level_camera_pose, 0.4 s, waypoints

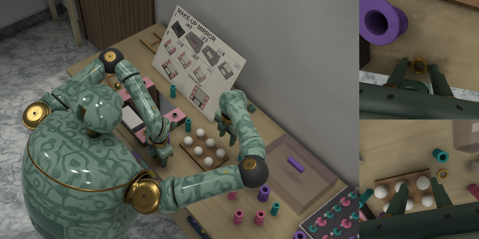R 179 1331 937, -1 100 -1, 61 0 -79, 43. L -72 1424 902, 0 100 -1, 62 0 -79, 43. Base. Camera 1438, 0 79 61, 100 0 0
R545833484499600499561500421043 L482856475500600499562500421043 B500500500

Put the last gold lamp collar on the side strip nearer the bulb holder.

L482856475500600500562500421022
